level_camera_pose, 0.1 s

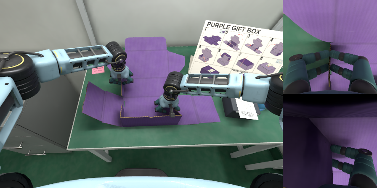R 123 631 311, 1 100 0, -100 1 -4, 0, tips 19 -8 109, 19 8 108, -19 6 107, -19 -6 108. L -99 574 447, 0 99 16, 100 0 3, 0, tips 19 6 110, 19 -7 110, -19 -8 110, -19 8 110. Base. Head 0 57. Camera 641, 0 84 54, 100 0 0
R531658328501600500400501496000t500500500i500500500m500500500r500500500 L475644362500599516600500503000t500500500i500500500m500500500r500500500 B500500500 E500500

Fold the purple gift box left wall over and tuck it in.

R531658328501600500400501497001t500508496i500491493m500496497r500505497 L476644361499599517600500503000t500500499i500500498m500502498r500498498
